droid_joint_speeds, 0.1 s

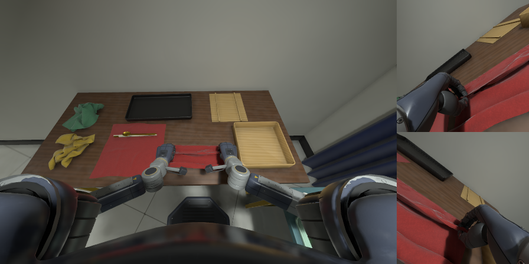R joints 85 38 -144 112 -32 -60 82, 390 -120 24, 29 4 -96, 96 0 29, 0, tips 15 42 122, 21 56 124, 5 56 124, -13 53 122, -28 56 109. L joints 87 43 -147 114 -33 -57 85, 382 135 23, 29 -5 -96, -96 0 -29, 1, tips 16 -43 122, 21 -58 124, 4 -60 124, -12 -56 122, -28 -58 109. Torso joints 646. Base. Head 0 57. Camera 101 0 673, 54 0 -84, 0 -100 0

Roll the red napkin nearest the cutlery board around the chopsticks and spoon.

[0.04, 0.02, -0.11, -0.02, -0.20, 0.02, 0.15, 1.00, 0.000, 0.000, 0.000, 0.000, 0.000, 0.000, 0.000, 0.000, 0.000, 0.000, 0.000, 0.000, 0.000, 0.000, 0.000, -0.06, 0.03, 0.03, 0.03, 0.07, -0.03, -0.02, 0.99, 0.000, 0.000, 0.000, 0.000, 0.000, 0.000, 0.000, 0.000, 0.000, 0.000, 0.000, 0.000, 0.000, 0.000, 0.000, -0.001, 0.000, 0.000, 0.00, 0.00, 0.00]
